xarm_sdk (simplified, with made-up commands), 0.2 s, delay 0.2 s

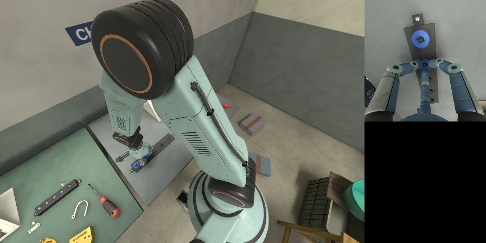R 326 133 27, 0 -1 -100, 80 -60 0, 17, tips 0 -15 146, 14 8 146, -15 9 146. Base. Camera 23 159 672, 41 -41 -82, -71 -71 0
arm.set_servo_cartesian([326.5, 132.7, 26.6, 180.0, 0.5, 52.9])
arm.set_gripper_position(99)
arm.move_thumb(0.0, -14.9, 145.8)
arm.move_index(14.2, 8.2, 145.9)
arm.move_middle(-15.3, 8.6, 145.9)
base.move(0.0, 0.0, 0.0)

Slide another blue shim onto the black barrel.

arm.set_servo_cartesian([326.4, 129.8, 46.7, 180.0, 0.5, 52.9])
arm.set_gripper_position(10)
arm.move_thumb(0.0, -6.0, 141.8)
arm.move_index(1.2, 1.1, 138.9)
arm.move_middle(-3.3, 1.6, 138.9)
base.move(0.1, 0.0, 0.0)
